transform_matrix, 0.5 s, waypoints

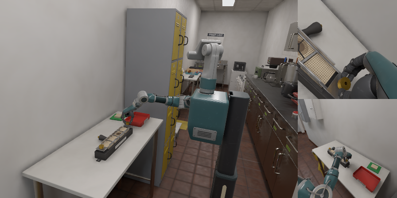R 577 -239 92, -1 -2 -100, 98 20 -1, 20, tips 15 29 124, 24 64 125, 6 64 125, -9 41 57, -21 41 52. Base. Camera 22 953 665, 31 -91 -28, -94 -34 6
matrix: -0.201 0.980 -0.011 0.577 0.980 0.201 -0.017 -0.239 -0.014 -0.015 -1.000 0.092; gripper: 0.020; thumb: 0.015 0.029 0.124; index: 0.024 0.064 0.125; middle: 0.006 0.064 0.125; ring: -0.009 0.041 0.057; little: -0.021 0.041 0.052
base: 0.000 0.000 0.000

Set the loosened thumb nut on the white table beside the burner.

matrix: -0.154 0.988 -0.012 0.520 0.988 0.154 -0.016 -0.278 -0.014 -0.014 -1.000 0.108; gripper: 0.005; thumb: 0.016 0.048 0.118; index: 0.022 0.054 0.122; middle: 0.006 0.053 0.122; ring: -0.010 0.042 0.056; little: -0.021 0.042 0.051
